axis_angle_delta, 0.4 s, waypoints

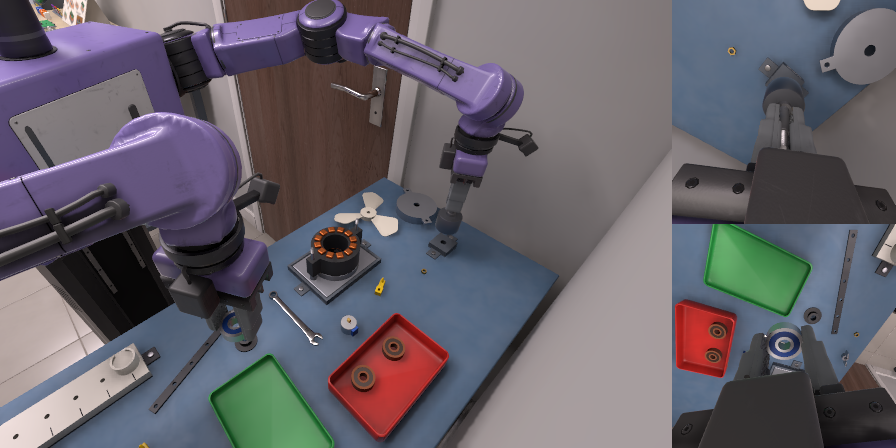R 454 -138 189, 0 0 -100, -99 -14 0, 35. L 649 279 126, 0 0 -100, -14 99 0, 11. Base. Camera 646 -289 544, -29 67 -68, 91 41 1

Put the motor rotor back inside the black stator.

right position: -0.1 0.0 0.0; rotation: 0.26 -0.96 0.07 0.1; gripper: 0.0
left position: -11.5 -9.2 7.4; rotation: -0.26 -0.96 -0.11 0.1; gripper: 0.0
base: 0.0 0.0 0.0
